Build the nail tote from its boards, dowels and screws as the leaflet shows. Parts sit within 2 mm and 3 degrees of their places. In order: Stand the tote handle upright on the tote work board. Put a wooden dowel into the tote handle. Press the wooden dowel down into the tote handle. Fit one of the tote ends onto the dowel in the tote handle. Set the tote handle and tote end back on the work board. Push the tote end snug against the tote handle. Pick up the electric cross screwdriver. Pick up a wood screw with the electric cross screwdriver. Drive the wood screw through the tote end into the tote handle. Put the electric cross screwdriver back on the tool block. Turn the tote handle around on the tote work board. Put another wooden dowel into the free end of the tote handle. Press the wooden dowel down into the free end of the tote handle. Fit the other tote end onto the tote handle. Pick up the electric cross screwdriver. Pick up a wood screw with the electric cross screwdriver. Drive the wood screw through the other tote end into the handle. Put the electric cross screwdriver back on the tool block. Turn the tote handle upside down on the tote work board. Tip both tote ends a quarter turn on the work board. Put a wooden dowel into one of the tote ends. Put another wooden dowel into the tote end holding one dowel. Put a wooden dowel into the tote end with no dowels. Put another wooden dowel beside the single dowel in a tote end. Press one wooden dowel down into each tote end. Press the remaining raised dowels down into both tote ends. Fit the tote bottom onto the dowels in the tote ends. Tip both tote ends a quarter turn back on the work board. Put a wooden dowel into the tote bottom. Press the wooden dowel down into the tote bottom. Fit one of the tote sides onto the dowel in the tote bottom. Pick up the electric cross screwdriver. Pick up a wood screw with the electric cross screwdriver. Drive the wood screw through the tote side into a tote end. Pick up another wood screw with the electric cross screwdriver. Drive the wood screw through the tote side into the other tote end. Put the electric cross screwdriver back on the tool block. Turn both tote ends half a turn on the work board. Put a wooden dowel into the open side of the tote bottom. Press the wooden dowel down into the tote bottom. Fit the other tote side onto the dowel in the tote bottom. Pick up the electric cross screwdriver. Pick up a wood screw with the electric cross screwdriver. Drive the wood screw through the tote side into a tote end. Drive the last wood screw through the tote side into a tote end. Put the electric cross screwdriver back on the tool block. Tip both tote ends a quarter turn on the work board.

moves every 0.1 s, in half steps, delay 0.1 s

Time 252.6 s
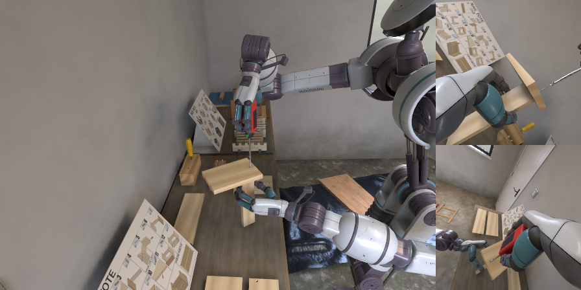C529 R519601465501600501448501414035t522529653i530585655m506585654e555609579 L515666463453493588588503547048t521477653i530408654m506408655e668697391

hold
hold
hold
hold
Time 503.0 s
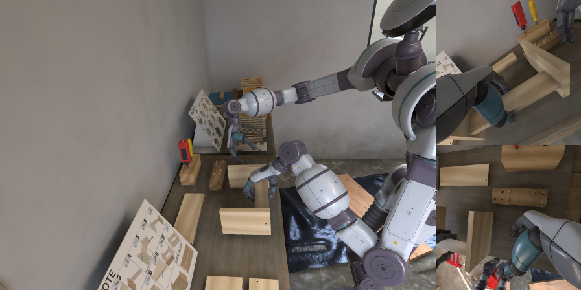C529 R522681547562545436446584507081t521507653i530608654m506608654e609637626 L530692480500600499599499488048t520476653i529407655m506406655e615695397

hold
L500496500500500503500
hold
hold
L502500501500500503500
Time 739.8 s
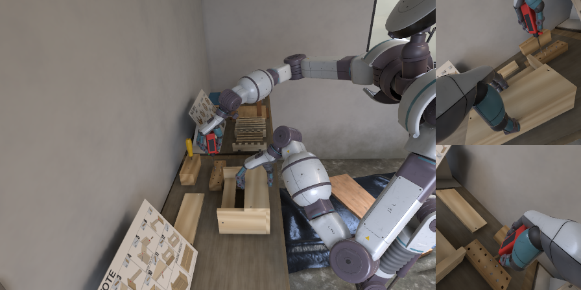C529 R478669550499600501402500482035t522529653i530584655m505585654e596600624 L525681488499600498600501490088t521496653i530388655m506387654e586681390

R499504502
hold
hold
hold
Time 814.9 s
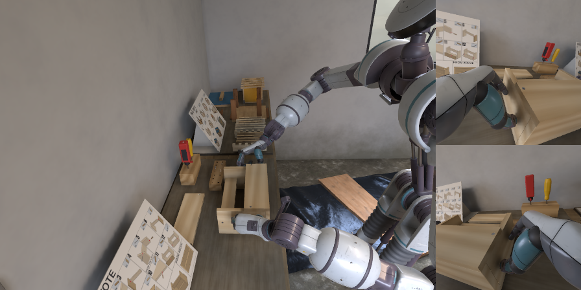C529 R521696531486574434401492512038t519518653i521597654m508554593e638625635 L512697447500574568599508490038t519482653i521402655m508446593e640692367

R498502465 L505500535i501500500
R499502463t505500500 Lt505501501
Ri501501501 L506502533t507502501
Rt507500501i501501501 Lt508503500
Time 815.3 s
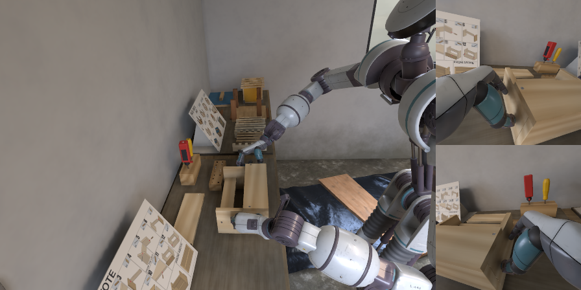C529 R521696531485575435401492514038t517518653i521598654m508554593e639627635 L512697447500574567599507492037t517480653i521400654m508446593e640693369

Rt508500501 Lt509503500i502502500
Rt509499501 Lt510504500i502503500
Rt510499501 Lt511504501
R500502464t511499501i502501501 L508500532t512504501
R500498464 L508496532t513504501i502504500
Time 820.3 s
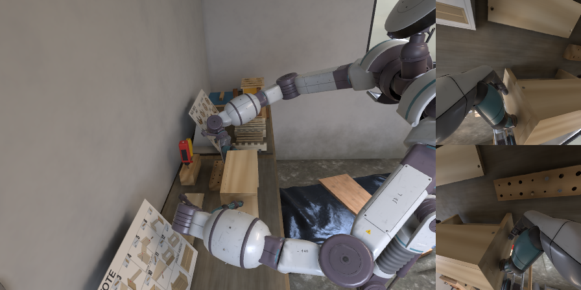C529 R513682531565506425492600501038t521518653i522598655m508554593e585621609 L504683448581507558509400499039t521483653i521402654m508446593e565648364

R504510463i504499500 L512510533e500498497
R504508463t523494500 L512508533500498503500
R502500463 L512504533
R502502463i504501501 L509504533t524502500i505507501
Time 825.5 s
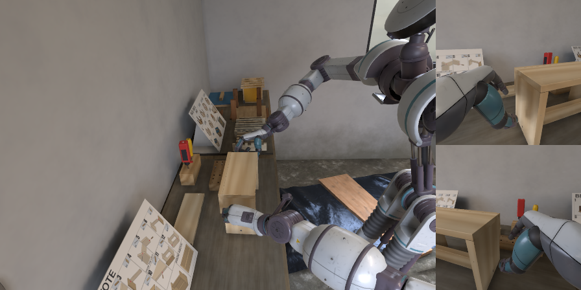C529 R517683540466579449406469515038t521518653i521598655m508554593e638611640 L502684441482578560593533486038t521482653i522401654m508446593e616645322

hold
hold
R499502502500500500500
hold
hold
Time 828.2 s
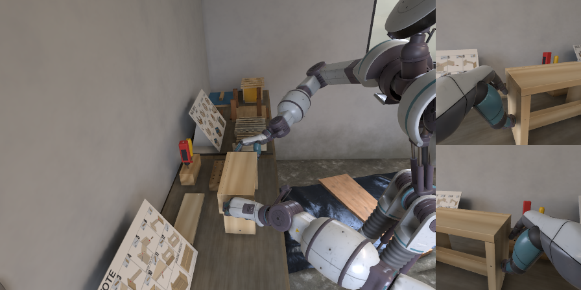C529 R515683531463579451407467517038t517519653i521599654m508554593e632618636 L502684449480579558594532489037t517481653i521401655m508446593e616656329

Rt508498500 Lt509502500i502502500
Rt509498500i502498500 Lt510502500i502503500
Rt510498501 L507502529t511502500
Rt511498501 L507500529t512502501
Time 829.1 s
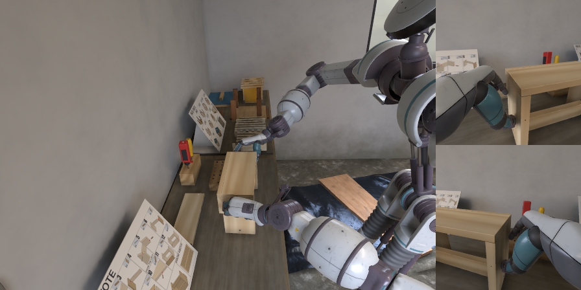C529 R514683531463579451407468517038t517518653i521599655m508554593e632618636 L502684449480579557594532489038t517483653i521402654m508446593e615656329

R499474466492490481500t516498501i503498501 L509476528502508481500t516501501
R495480468492490475500t517498501 L506482528501508473500t517500500i503502500
R494482467491490470500 L503486528502506468500i503501500
R494486467489490468500t518498500e445452492 L505488529501506467500t518499500
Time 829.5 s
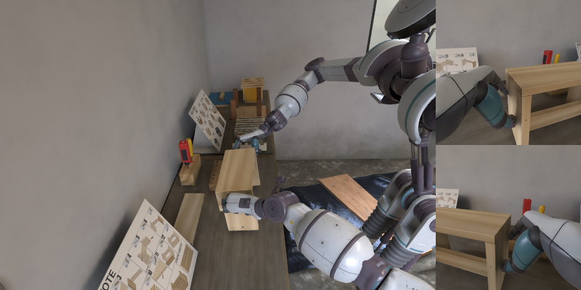C529 R514679531473582450404479517038t517518653i521598655m508554593e629611637 L502679449489582556597521488038t518483653i521403655m508446593e609650328

R495484468489492468500t519498500i503499500 L506488528501506467500
R495486468489492468500 L507490529501506467500t519499500
R495490468489492468500t519498500 L507494529504504467500
R495494468489492468500t519498500 L505498529504502467500t519499500
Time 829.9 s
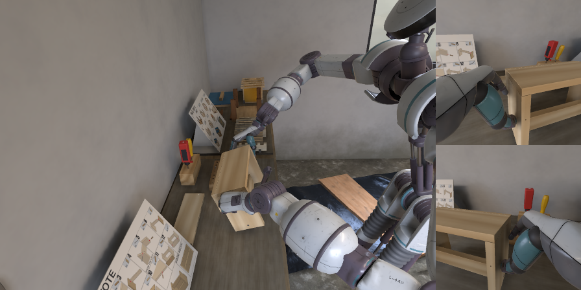C529 R514677531493584447401502517038t518518653i521598655m508554593e621602636 L502678449509584553599498488038t518483653i521402655m508446593e599645329

R495496468489494468500t519498500 L505500529502502468500t520500500
R495498468489494468500i504497500 L505502529501502467500
R495500468489496468500t520497500i504496500 L506504528502502468500t520499501i504502500
R494502469489496468500e450490476 L506504528502502468500
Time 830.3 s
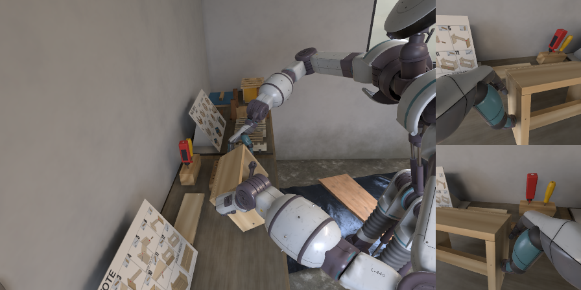C529 R513678531512582444404525515037t518519653i521600655m508554593e614597634 L502679449527581551596475489038t518482653i521401655m508446593e591644334

R497504469489496468500t520496500i504495500e449494474 L507506529502500468500i504503500
R495504471489496468500t520496501e452498474 L505506529502500468500
R497506469489498468500i504494500 L507510529501500467500
R495504468489498468500 L505506529502500468500t521501500i504504501
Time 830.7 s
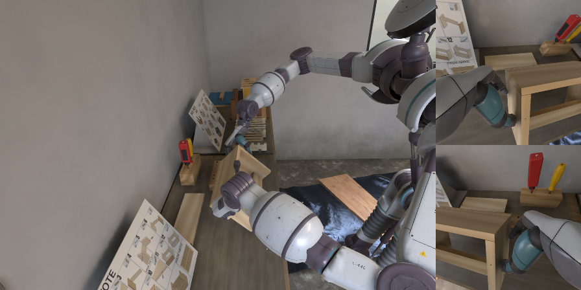C529 R513680531530575441412546513038t519519653i521600654m508554593e606595630 L502681449545574549588453490038t518481653i521400654m508446593e584644339

R497504469489498468500t520495501i505493501 L506506528502498468500i504505501
R499508469489498468500t520495500 L509512528501498467500
R499508469491498470500 L510512529501498467500i505506500
R498510470491498470500i505493500 L509514528501498470500t522502500i505506500
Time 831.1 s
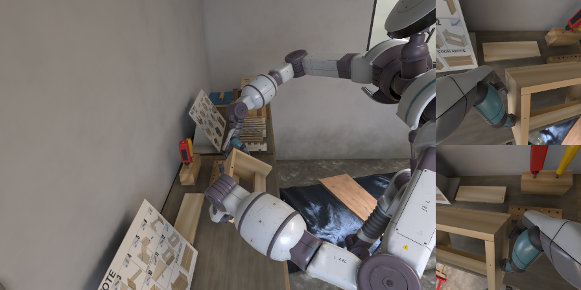C529 R513682530547564439425565511037t519519653i521600655m508554593e598597626 L502683448561564548575434492037t518481653i521400655m508446593e577644346

R499516469489500468500t520494500i505492500e452518464 L509518528501498470500
R499518469489500468500 L509522528501498467500i505506500
R499520469489500468500 L509524528501496467500
R499520469489500468500i505492500 L509524528499496469500t522502500i505507500e476510540
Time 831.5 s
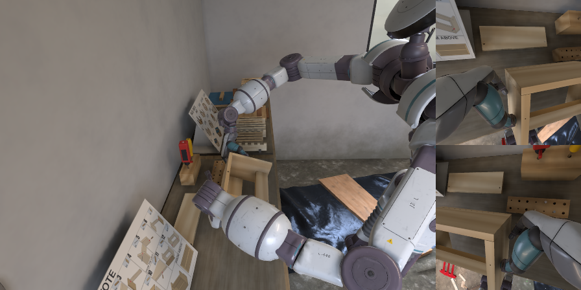C529 R513685530560551438441580509038t519518653i521599655m508554593e590600620 L503686448574549547558419494038t518481653i521400655m508446593e572646353

R502522468491500470500t520494500 L511526527498496470500
R504522467493500471500 L511524527499496473500
R504518467493500477500 L511522527500496477500t523502499i505507500
R504512467494502485500i506491500 L511516527501498486500
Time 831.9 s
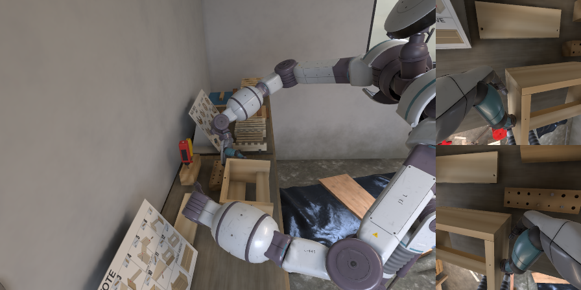C529 R513690530569535437460591506038t520518653i521599655m508554593e583606612 L504691448582533546539408496038t518482653i521401655m508446593e567647360

R505504468493502492500t521494500 L513508528501498493500
Lt523502500
R502494468 L510496529i506508500
R502492468 Lt524501501
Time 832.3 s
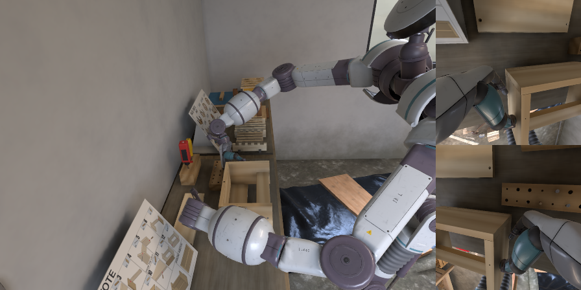C529 R514693530572528437467594505038t520518653i521599654m508554593e580609609 L505694448585527546532405497038t518482652i521401654m508446593e566648362

hold
hold
Rt521495500
Lt524501500i505508500
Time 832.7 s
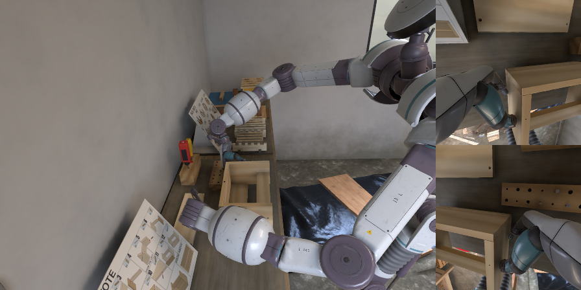C529 R514693530572529437467594505038t520517653i521599654m508554593e581609609 L504694448585527546532405497038t519483653i521401654m508446593e566648363

R502494468 L507494529502498501500
R501502467 L505494529499502502500
R501508467497502500500 L503500531496502502500t524500500
R502512468497502503500 L503508531497500503500
R502512468i506492500 L508514532
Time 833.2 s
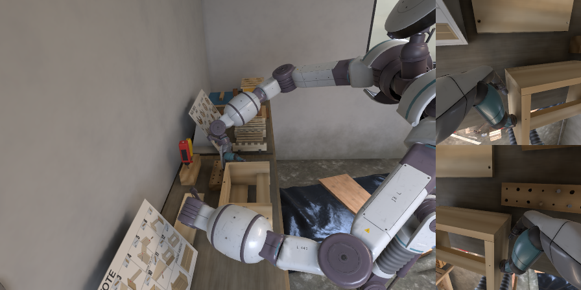C529 R514695530572528437467594504039t520517653i521598655m508554593e580610609 L504694448586528543532405498038t519483653i521401654m508446593e565647364

R502510468t522496500 L510512529t525500499i505508500
R501504467e493500492 L510508529
R501502467t522498501 L510506529
R501502467i505495501 L509506530
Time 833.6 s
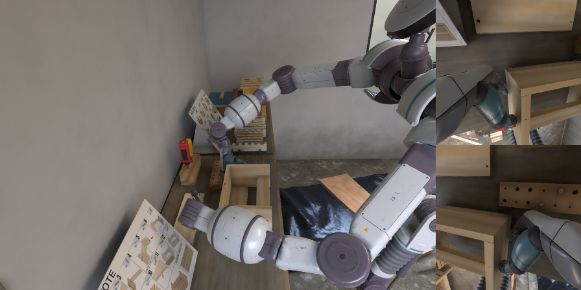C529 R514698530572529437466594505040t521515653i522596654m508554593e580611608 L504697448585529543533406498038t519483653i522402655m508446593e565648365

R501500467497504500500t521501500i505496501
Rt513500500i503499501 Lt525497500
Rt504508499i501497500m501500499 Lt526495500i504504501
Rt502516498i501491498m501500496 Lt526494500
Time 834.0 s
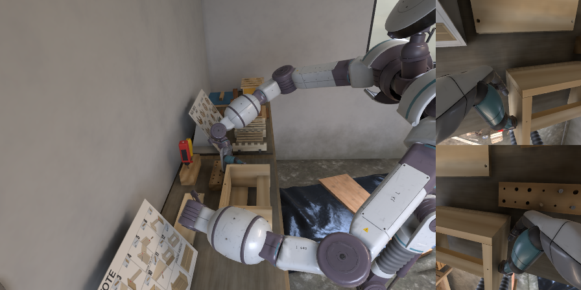C529 R514699531572529437466594505041t521512654i522593655m508554593e580611608 L504698448585530543534406498040t519486653i522405654m508446593e565648365

Rt502518498i502489498 Lt526493499i504503501
Rt503513499i501493499m500500496 Lt526493499i504502501
Rt504504500i501497500m500500496 Lt526492498i504501500
Rt503499500i501500500m500500496 Lt526491498i503500500
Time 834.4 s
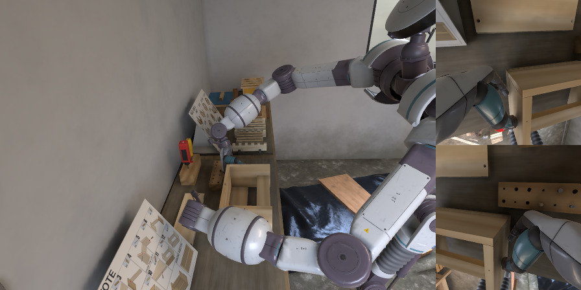C529 R514699530571531437466594508027t518525652i522592654m509554589e580610608 L504698448585530543534406498040t520486654i522405655m508446593e565648365

Rt504498501 Li503499500
R503496474t504496501i500501501m500500501 L507500526t527492499i504498501
R502496478t504492501i500504501m500500505 L507500523i504497501
R503498484t504490501i500506501m500500507 L505500517
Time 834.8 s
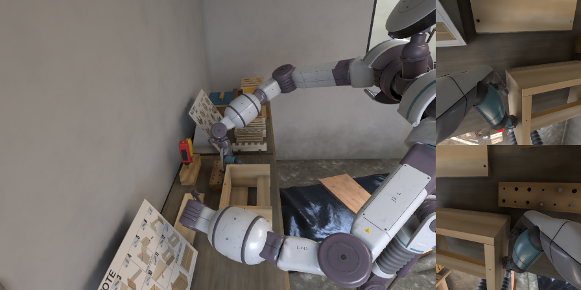C529 R514699530571531437466594508027t518526652i521594654m509554585e580610608 L504698448585530543534406497039t520485653i522404655m508446593e565648365

R505498491t504490501i500507501m500500506 L504500511i502496500
R505498497t505491501i500507501 L502500507t525493498i501496500
R505500504t505493501i500507501 L502500501498496499500
R503498513i501506500 L499498494t521494498i498499500
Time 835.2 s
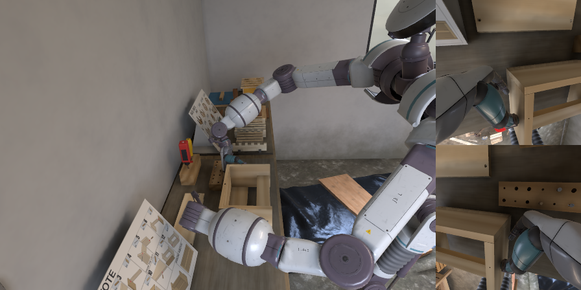C529 R514698530571530436466594506038t519517653i521598655m509554592e581610609 L504698447585529543534406496040t525484654i525400655m508446593e566648364

R502496520t505496501 L498496486t516495499i497500500
R502494522t504498500 L497494482t508497499
R502496522t501502500i500499500 L497496482t503500500
R502498514t499518498i501485499m500500498 L497498487t492504501
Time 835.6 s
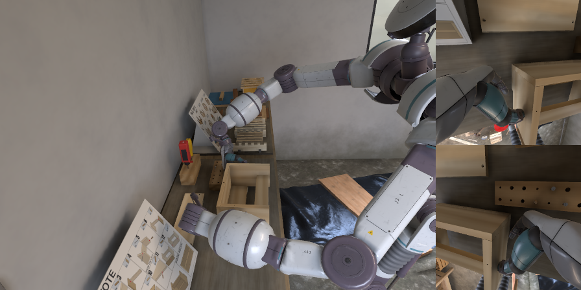C529 R515698534571529436466594505046t524512654i522603655m509554593e583611611 L504697444585529544534406497035t543479652i522399655m508446593e566648362

Rt498501500i500499500m499500500 Lt484505501
Rt498502500i500497500 L500500497t482505501
Rt499493500i499506500m500500501 Lt486503500
hold
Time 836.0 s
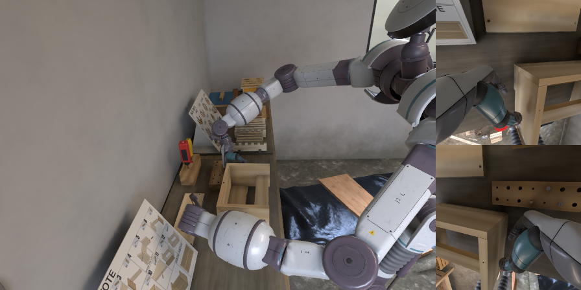C529 R515697536571529436466594504037t522518653i522598655m508554592e583611611 L504697443585529545534406498040t529483653i522399655m508446593e567647361

R500494503 L500494500
R501486506 L501486496
R501470511500498503500e506476512 L499472492500502503500t499500500
R503454515501494508500 L498458486502506507500
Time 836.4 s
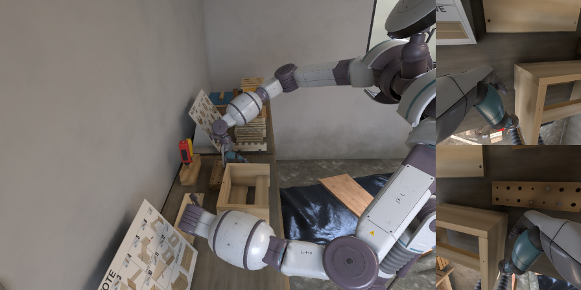C529 R515696536571529436466594504041t522516653i521600655m509554593e584610612 L504696442585529545534406498041t522484653i522399655m508446593e567647361

R503442518502486520500 L496446489507512516500
R506438518504480534500 L496442492511520527500
R505440517505474542500 L496444499514526534500e504474473
R502442514505470548500 L496444502514530540500
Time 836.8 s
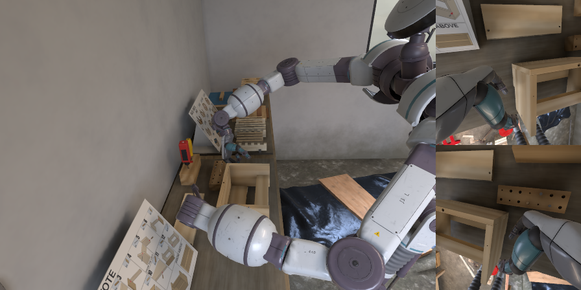C529 R516686539572539442454589502041t522516653i521601655m509554593e588603617 L503687440584537539543410491041t521485653i522399655m508446593e567644357

R493452512505468551500 L496444505516532541500
R481464508505468551500e527470524 L499446504516534544500
R468478508505468551500e519478515 L497446503515536543500
R458484507505468551500 L497446503513536541500
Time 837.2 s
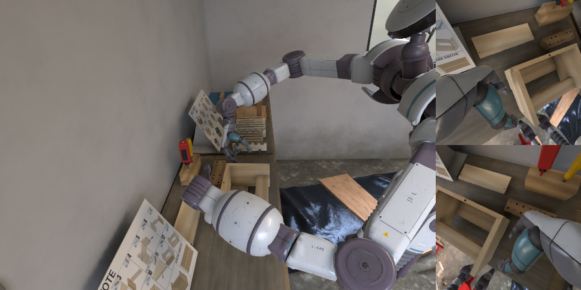C529 R514678543564565459427568493041t522516653i521601654m509554593e595596624 L502677440578557526563428471041t521484653i522399655m508446593e568639351

R454488509505468551500 L496444505513536541500
R454494509505468551500 L499446504512536543500
R453494511505468551500 L500448503510536542500
R453492511504468552500e518502512 L500446503509536540500
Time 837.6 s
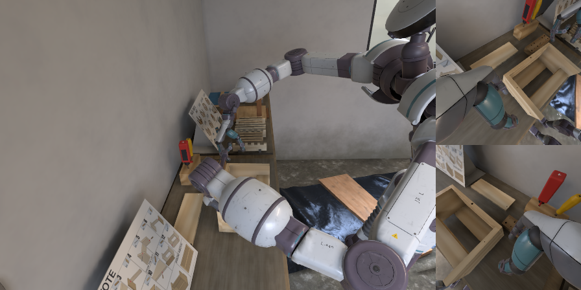C529 R505676545545586475411540476041t522516653i521601654m509554593e598594625 L501667440563577513571451448041t521484653i522399655m508446593e570636347

R454494509504470552500 L500448503507538542500
R454496509504470552500 L500450503507538542500
R456498511505470551500 L499462502506538541500
R457498512505470548500 L496482502506538541500
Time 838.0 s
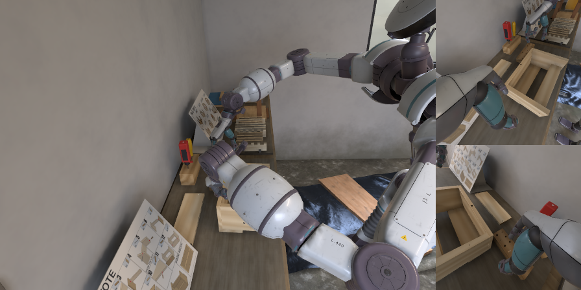C529 R494675547517598486410509457041t522516653i521601654m509554593e601596628 L500656440539592504565475428041t521484653i522399655m508446593e572633343

R464500510503474541500 L490504502504538539500
R472500509502482530500 L487520500504536539500
R483500505501490518500 L487528500502530532500
R493502502 L491524498503520525500
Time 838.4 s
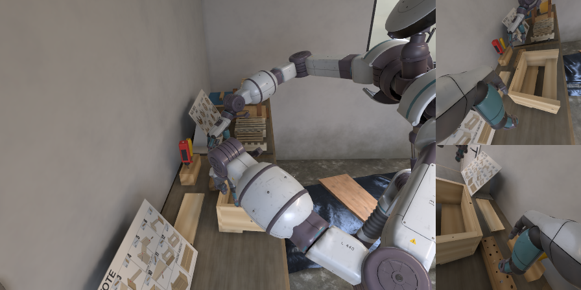C529 R486674550491599490420487442041t522516653i521601654m509554593e605599629 L497656441512599500549494413041t521484653i522399655m508446593e576634340

L494514501502512514500
hold
hold
L500502500500500500500
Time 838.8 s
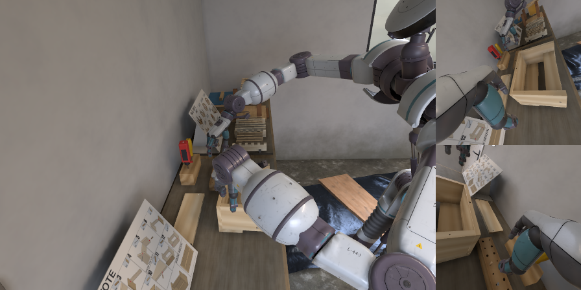C529 R485674550488599490421484440041t522516653i521601654m509554593e605600629 L495659440500600500540500408041t521484653i522399655m508446593e578636339

hold
hold
Rt500497501i500504501
Rt500488501i500514501
Rt499478500i500520500
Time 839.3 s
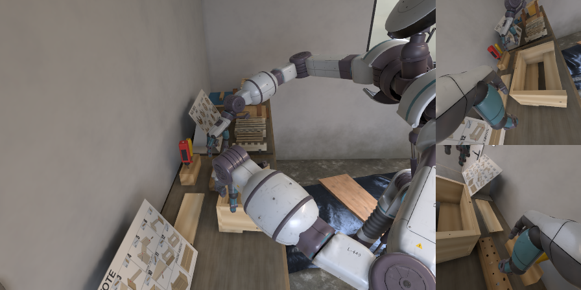C529 R485675550488599490421484440042t522515653i521601655m509554593e605600629 L495660440500600500540500408041t521484653i522399655m508446593e578636339

Rt500476499i501523498
Rt500482498i500516497
hold
Rt500497499i500503499
